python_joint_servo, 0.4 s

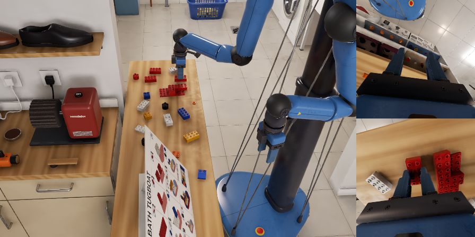R joints 52 1 95 0 -97 -34, 306 -502 51, 0 0 -100, 30 95 0, 25. L joints 0 -31 141 0 -110 0, 235 215 157, 0 0 -100, 0 100 0, 49. Torso joints 832. Base. Camera 791 863 1034, -24 -71 -67, -94 33 0
right.servo_j([0.903, 0.023, 1.665, 0.001, -1.688, -0.597])
right.gripper.move(0.025)
left.servo_j([-0.003, -0.543, 2.465, -0.002, -1.923, 0.002])
left.gripper.move(0.049)
torso.move(0.832)
base.move(0.000, 0.000, 0.000)

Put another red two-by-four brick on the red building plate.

right.servo_j([0.757, -0.062, 1.855, -0.001, -1.791, -0.512])
right.gripper.move(0.000)
left.servo_j([0.000, -0.543, 2.464, -0.002, -1.923, 0.000])
